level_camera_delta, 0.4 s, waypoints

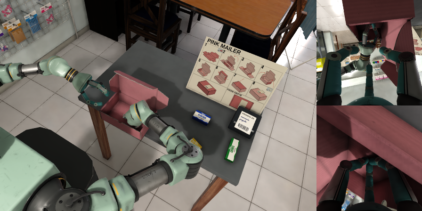R -61 936 620, -19 88 44, -56 26 -78, 4, tips 0 -11 146, 7 4 144, -9 6 147. L -189 804 647, 84 45 -30, 17 31 94, 57, tips 0 36 147, 32 -18 147, -32 -18 147. Base. Camera 1753, 6 80 60, 100 -7 0

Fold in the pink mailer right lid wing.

R501456497499500500578t500475500i562534499m477512500 L520506494523502516469t500483500i485508500m515508500 B500500500
